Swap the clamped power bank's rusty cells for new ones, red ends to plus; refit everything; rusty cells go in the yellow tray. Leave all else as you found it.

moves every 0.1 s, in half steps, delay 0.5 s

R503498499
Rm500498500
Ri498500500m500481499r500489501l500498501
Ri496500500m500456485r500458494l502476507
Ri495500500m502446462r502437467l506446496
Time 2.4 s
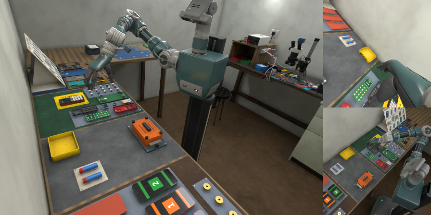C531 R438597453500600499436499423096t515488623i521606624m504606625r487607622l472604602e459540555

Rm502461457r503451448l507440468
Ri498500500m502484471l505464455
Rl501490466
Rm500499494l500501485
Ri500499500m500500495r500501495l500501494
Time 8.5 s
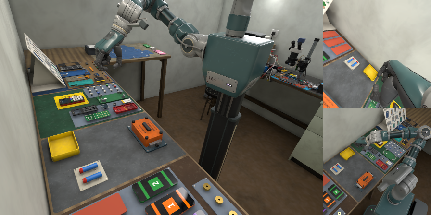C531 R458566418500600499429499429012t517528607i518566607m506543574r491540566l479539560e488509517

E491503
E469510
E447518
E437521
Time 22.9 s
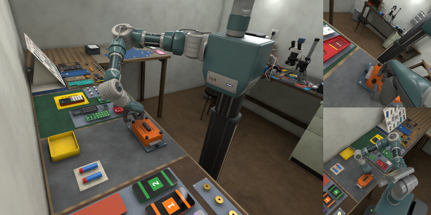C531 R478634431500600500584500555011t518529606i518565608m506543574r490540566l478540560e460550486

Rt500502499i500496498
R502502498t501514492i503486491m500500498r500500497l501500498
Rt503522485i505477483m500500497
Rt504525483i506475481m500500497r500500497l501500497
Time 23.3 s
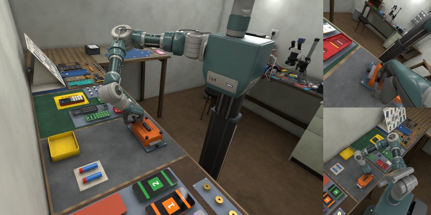C531 R478636431500600500584500555004t518532606i519560608m506543574r490540566l478540560e460551485

R502498500t503526482i506474480m500500497r500500497
R502492500m500500497l500500498
R502490500i506473479m500500497r500500497l500500498
Rm500500497l500500498
R504494501i507473478m500500497r499500497l500501498
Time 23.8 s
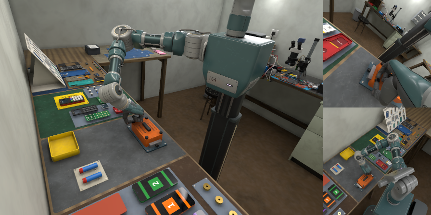C531 R478636431500600500584500555002t518534606i519559608m506543572r491540564l479540558e460551485

hold
Rm500500497r500501498l500501498
Rt502516491i504483490m500500499r500500499l500500499
Rt500502499i500498499m500500501r500500501l500499501
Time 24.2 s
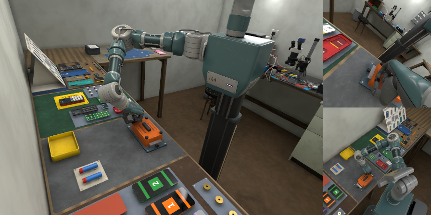C531 R478635431500600500584500555001t518535606i518559609m506543567r491540560l479540555e460551486

Rt500499500i500501500
Rt500498500i500502500
Rt500498500i500502500
Rt500497500i500502499
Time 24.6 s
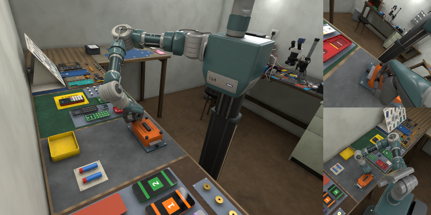C531 R478635431500600500584500555001t518535607i518559609m506543564r490540558l478541552e460551486

Rt500494501i499506499m500500503r500500502l501500502
Rt500496500m500500506r500500504l501499502
Ri500503500m500500506r500500504l501499503
Rm500500504r500501503
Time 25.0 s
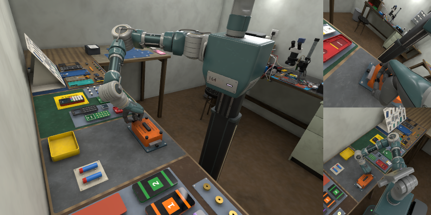C531 R478635431500600500584500555004t518533607i518561609m506543566r490540559l478540554e460551486

R504494501m500500503r500500502l500500502
R506484501r500500502l500500502
R519480508r500500502
R540486523l500500501
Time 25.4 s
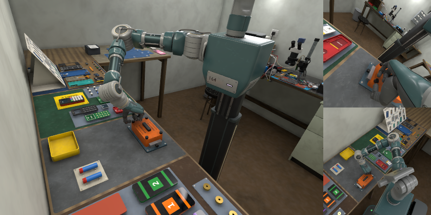C531 R478635431500600500584500555012t518528607i517566608m506543570r490540562l479539556e460551486

R559494538
R570498545e513498542
R561502539e511496533
R538508521
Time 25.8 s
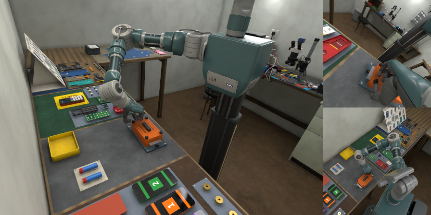C531 R478633431500600500584500555012t518528607i518566608m506543574r490540565l479539559e461550487

R517516508t500505500i500495500
R506522501
R504520501i501494500
R504512501i501494500
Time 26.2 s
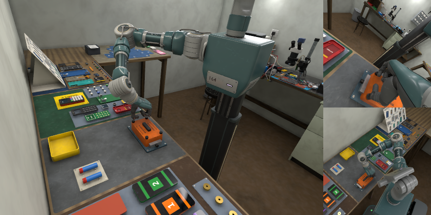C531 R490632439500600500584500555012t518528607i518566608m506543574r490540566l479539559e463550495

Rt500501500i501494500
Rt500497499i500499499
Rt501508495i502491494m500500499r500500499l500500499
Rt502519489i504482487m500500497r500500497l501500498
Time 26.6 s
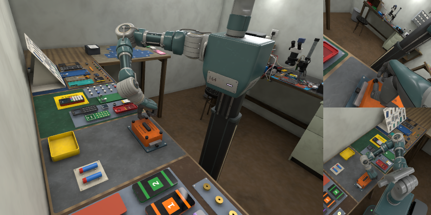C531 R493635441500600500584500555006t518532607i518562608m506543574r490540566l479539559e463551494

Rt503526484i505476481l501500497
Rm500500497r500500497
R502496500t503527482i506473479m500500497r500500497l501500497
R502492500i506473478m500500497r500500497
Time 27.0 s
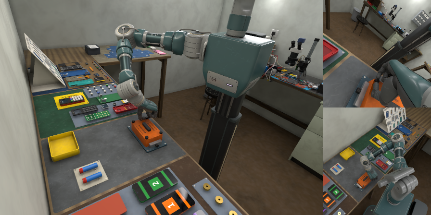C531 R493636441500600500584500555003t518532605i519558608m506543574r490540566l479539559e463551494

R502490500m500500497r500500497l500501498
R504490499t504525481m500500497r500500497l500500498
R504496499
Rm500500497r499501498l500501498
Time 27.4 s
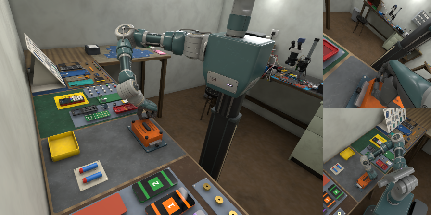C531 R493636441500600500584500555001t518534606i519559609m507543570r490540562l479539556e463551494

hold
Rt501515491i503482489m500500499
Rt500501499i500498499m500500502r501499501l500499501
Rt500499500i500501500l500499501
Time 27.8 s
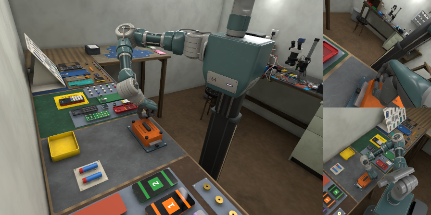C531 R493635441500600500584500555001t518535606i518559609m507543566r491540558l479539553e463551495

Rt500498500i499502500
Rt500498500i500502500
Rt500497500i500503499
Rt500494501i500506499m500500503r500500502l500500502
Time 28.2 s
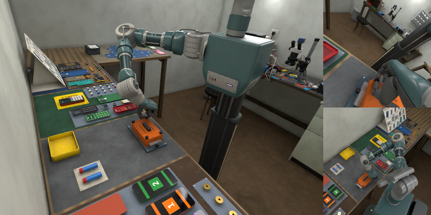C531 R493635441500600500584500555001t518534606i519558609m507543565r490540557l479540552e463551495

Rt500496500i499505499m500500505r499500503
Rm500500506l500500504
Rr499501504
R502496498m500500503r500501504l500500503
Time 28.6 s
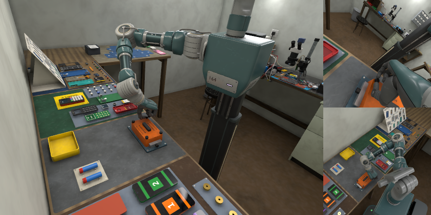C531 R493635441500600500584500555006t518532606i518562609m507543566r491540558l478539553e463551495

R502486498t499500500
R502480492t499499500r500500502l501500502
R504484480r500500502
R507492459
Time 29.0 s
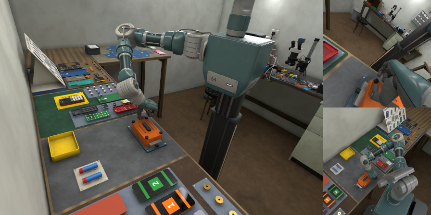C531 R493635441500600500584500555012t518528606i517567608m507543573r490540563l478539557e463551495

R507498434
R507500426
R507502432
R509506453
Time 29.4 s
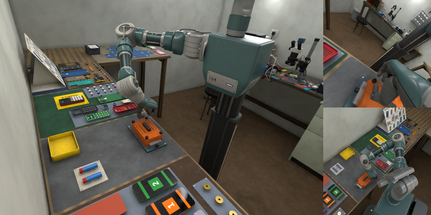C531 R493632439500600500584500555013t517527606i517567608m507543574r490540566l479539559e463550494

R505516477
R504522493t501505500i501495500
R502520500
R502512500t500504500i500495500
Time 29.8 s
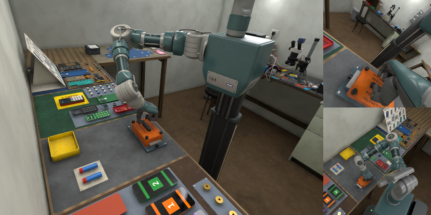C531 R494632425500600501584500555013t517527606i517567608m507543574r490540566l479539559e459551479

Rt500502500i500495500
Ri501495500
Rt500498499i500499499
Rt500501498i500498498m500500498r500500498l500500499
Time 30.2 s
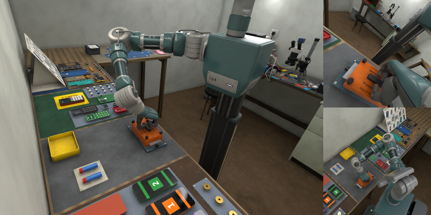C531 R494636422500600500584500555007t518531606i518562608m507543574r490540566l479539559e458553475

Rt500503498i500497497m500500497r500500497l500500497
R502500498i501496498m500500497r500500497
Rt500503499i501495498m500500497r500500497l501500497
Ri501494498m500500497r500500497
Rm500500497r500500497l501501498
Rm500500497r500500497l500500498
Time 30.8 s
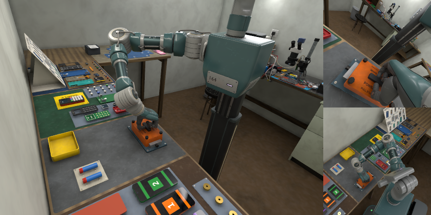C531 R495636422500600500584500555005t518532605i518560607m507543572r490540564l479539558e458553475

Rm500500497l500500498
Rm500500497r500501497l500500498
R502498500
R502490500m500501498l500501499
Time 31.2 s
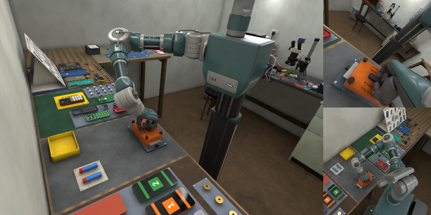C531 R495636422500600500584500555004t518533606i518560608m507543569r490540561l479539555e458553475

R502480500r499501499l500501499e500484502
R500472500e501484506
R486472497e501484506
R464482494m500501499r500501499l500501499e501490506
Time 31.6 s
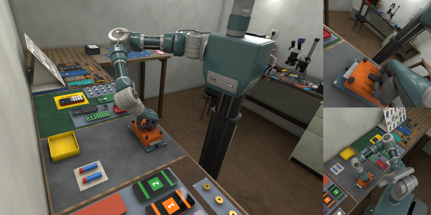C531 R495636422500600500584500555004t518533606i518560608m507543565r490541558l479540552e458553475

R439494488
R418500483
R404502482
R397502483
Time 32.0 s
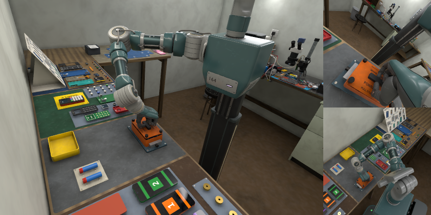C531 R494632422500600500584500555004t518533606i518560608m507544564r490542557l478541551e458550476

R397502483
R400502481
R404504482
R411508484
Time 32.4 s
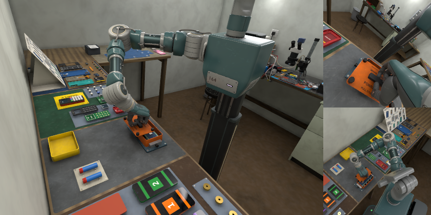C531 R480631420501600500584500555005t518533606i518560608m507545563r490543556l478542551e458550475

R429522488
R459544493
R482558496
R496556499e504526474
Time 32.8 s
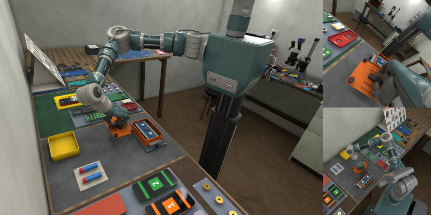C531 R458631416501600500584499554005t518533606i518560608m507545563r490543556l478542551e458551469

R502542500e502520480
R504528501e502514484
R504516501t500501499i501497498
Rt500501500i500499500
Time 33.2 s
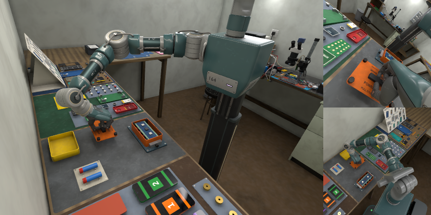C531 R445638414501600500584499555005t518533606i518560608m507545563r490543556l478542551e458556461

Rt500499500i500501500
Rt500498500i500502500
Rt500497500i500502500
Rt500497500i500503500
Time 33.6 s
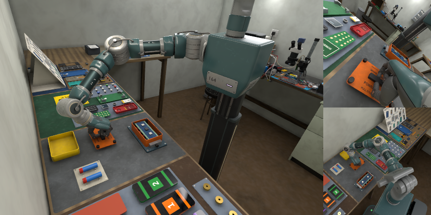C531 R445646414500600500584499555005t518533606i518560608m507545563r490543556l478542551e459559458

Rt500496500i499506500m500499504r500498502l500499501
Ri499507500m500499506r500498506l501498505
Rt499499500m500500506l500499504
Ri499503500m500500506l500500504
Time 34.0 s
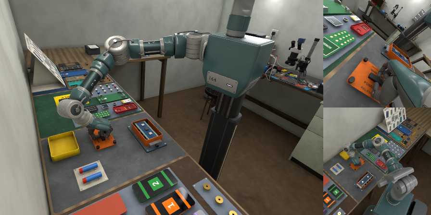C531 R445646414500600500584500555007t518531606i518561608m507545563r490543556l478542551e459559458

Rm500499505r500500502l500499504
R502494500m500499504r500500505l501499504
R502484500t500502500i500498500r500500503
R502466498t501505499i501494499m500500498r500500499l501500499
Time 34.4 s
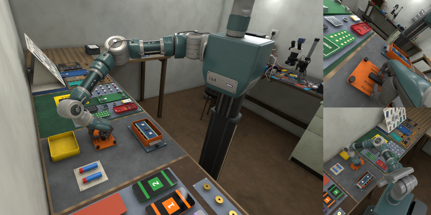C531 R445647414500600500584500555014t518527606i518567607m507544567r490540560l478540554e459559458

R504440499t500499500i500500501m500500499r500500499l501500500
R506424501t500499500i500500501m500500501r500500501l500500501
R512428503t500498501r500500502
R528448504i500499500
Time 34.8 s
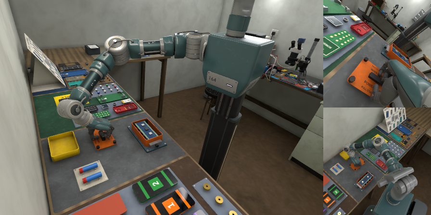C531 R445646414500600500584500555014t517527606i517569607m507543574r490540565l479539559e459558459

R555472509
R579490514
R598500518
R607504518
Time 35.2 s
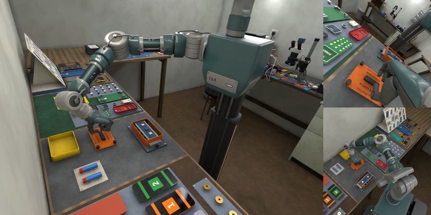C531 R445632414500600500584500555012t517528606i517567608m507543574r490540565l479539559e458552464

R609504517e502498527
R609504517e502496519
R609504517
R601504517
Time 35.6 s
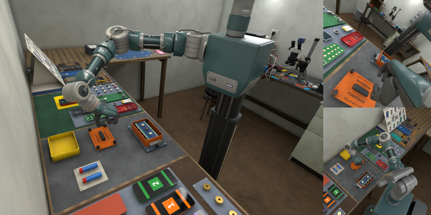C531 R457629416500600500584500555012t517528606i517566608m507543574r490540566l479539560e458549471

R583508515
R559516511
R534532506
R516540502t500504500i500496500
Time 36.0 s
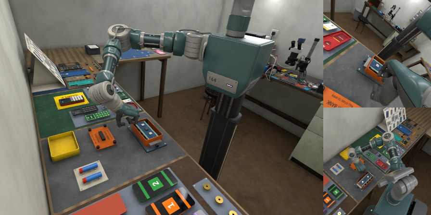C531 R479630419499600500584500555012t517528607i517566608m507543574r490540566l479539560e458549476

R506534499t500505500i501495500
R502522500i501495500
Ri501495500
Rt500496500i500495500
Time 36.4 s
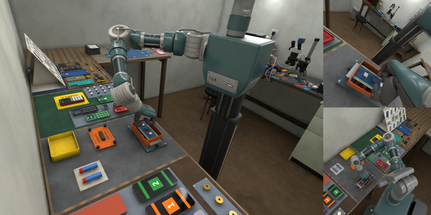C531 R494633422500600500584500555012t517528606i517566608m507543574r490540566l479539560e458551475

Rt500498500i500498499
R500506500t501502499i501497497m500500498r500500498l500500498
Rt501505498i501495496m500500497r500500497l501500497
Rt501505498i501494497m500500497r500500497
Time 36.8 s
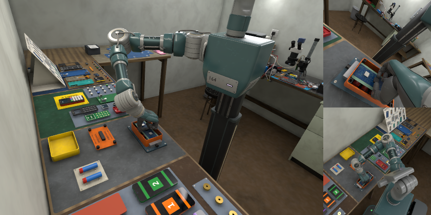C531 R495638422500600500584500555004t517533606i518561608m507543574r490540566l479539560e458553474

Rm500500497r500500497l501501497
Rm500500497r500500497
Rm500500497r500500497l500500498
Rm500500497r500500497l500500498
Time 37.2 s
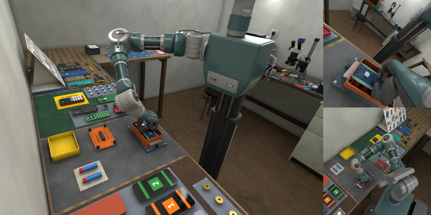C531 R495639422500600500584501555004t517533605i518560607m507543573r490540565l479539558e458554474

hold
Rm500500497r500501498l500501498
R502502500
R502496500
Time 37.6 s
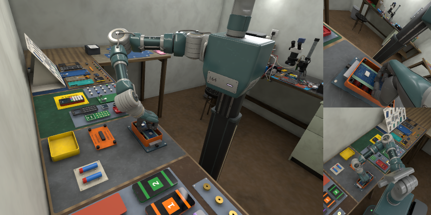C531 R495639422500600500584500555004t517533605i518561607m507543569r490540561l479540555e458554474

R502488500m500501498r499501499l500501499
R502478500
R502472500
R498470500m500501499r500501499l500500499
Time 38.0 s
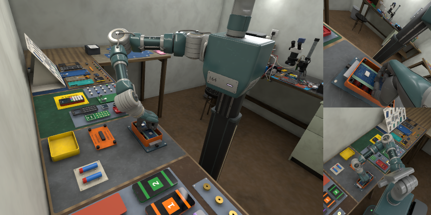C531 R495639422500600500584500555004t517533605i518561607m507544565r490541558l479541552e458554474

R485472501t501507497i502491496
R460484505
R430496509
R408502510
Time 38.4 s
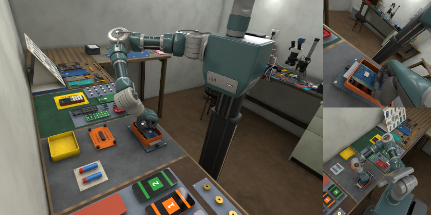C531 R495635422500600500584500555004t518533606i518560608m507545563r490542557l478542552e458552475

R397504509e501492506
R399508510
R416516510
R447536506
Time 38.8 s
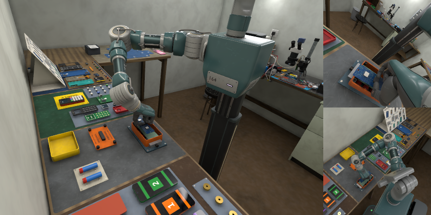C531 R486632423500600500584500555005t518533606i519560608m507545562r490542556l478542551e459551479

R477554503
R496558501
R502550500
R504536501
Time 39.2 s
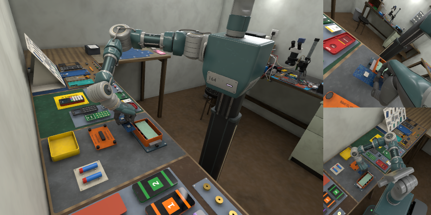C531 R466634425501600500584499554004t518533606i519560608m507545562r490542556l478542551e459550479

R504522501t500505498i500494498
Rt500501499i500499499
R502500500t500499500i500501500
Rt500498500i500502500
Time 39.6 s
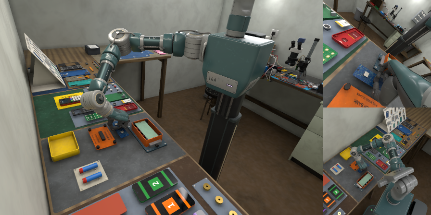C531 R462646426500600500584500555004t518533606i519560608m507545562r490542556l478542551e459555475

Rt500497501i500502500
Rt500497501i500502500
Rt500496500i500505499m500499503r500499502l500499501
Rt500498500i499504500m500499506r500497503l501497503
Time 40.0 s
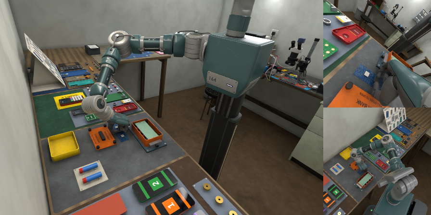C531 R462647426500600500584500555005t518533606i519560608m507545562r490542556l478542551e459556475

R502494498i499502500r500499506l501498505
R502482498t499500500m500500506r500499504
R502464500m499500505r500500503
R504438501m499499505r500500502l500500502
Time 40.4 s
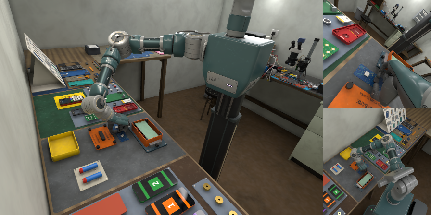C531 R462647426500600500584500555011t518528606i519565608m507545564r490542557l478541551e459556475

R504424501r500500502
R502432498r500500502l500500502e501470515
R502454500r500500502
R502478498r500500502l501500502
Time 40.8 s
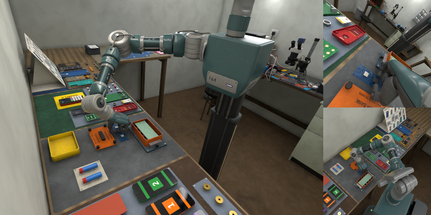C531 R462644426500600500584500555012t517528606i518566608m506544571r490540562l478539556e459555476

hold
hold
hold
hold
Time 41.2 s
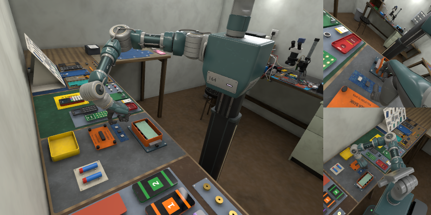C531 R462631426500600500584500555011t517528606i518566608m506543574r490540565l478539558e459549480

Rt501497505i499505506
Rt501486514i497518515
Rt499471517i497531515
Rt499468511i499529508
Rt499476502
Rt498488498i501508498
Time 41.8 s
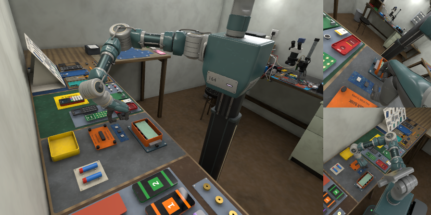C531 R462630426500600500584500555012t517528607i518566609m506543574r490540566l479539559e459549480

hold
Ri500503499
Rt500499500
R504498501t500506501i500498500
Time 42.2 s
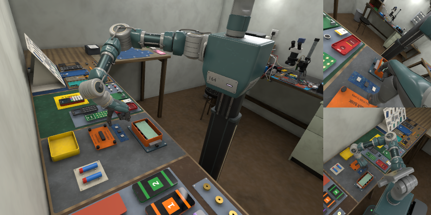C531 R462630426500600500584500555062t517496625i515601625m506543574r490540566l479539559e459549480

R510496500502500502500t500512501i500491501
R521496499503500503500t500515501i500488501
R545492494509500504500t500513500i500490499
R566490490515500507500t500513500i500490499
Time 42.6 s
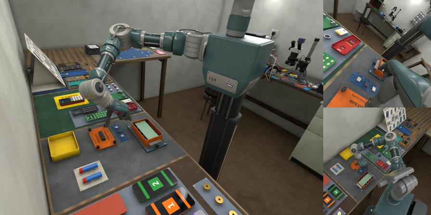C531 R462630426500600500584500555070t515488623i515604624m506543574r490540566l479539559e459549480

R585486488518500510500t500513500i500488500
R595484489522500511500t500503500i500494500
R595484489522500511500t501517498i501482499m500500499r500500499l500500499
R589488489520500511500t500501500i500497500m500500501r500500501l500500501
